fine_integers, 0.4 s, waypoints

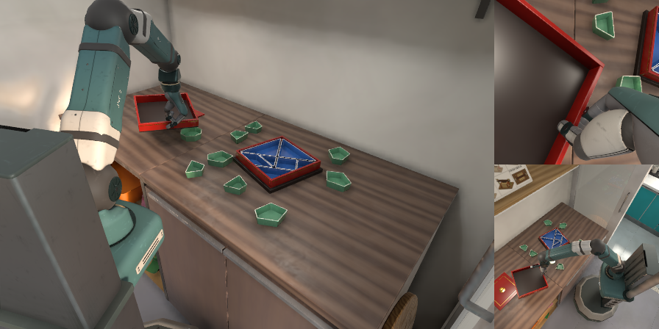R 594 120 122, -25 56 -79, 26 -75 -61, 0, tips 37 56 115, 21 57 126, 5 40 64. Base. Camera -333 -409 640, 81 20 -56, 25 -97 1
59367,11963,12182,-24600,-4297,2060,0,3698,5597,11544,2091,5735,12576,539,3986,6427,0,0,0

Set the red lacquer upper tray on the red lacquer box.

57370,2587,12302,-24943,378,784,0,2400,7346,10524,2139,4616,12206,537,3988,6417,1,-1,0
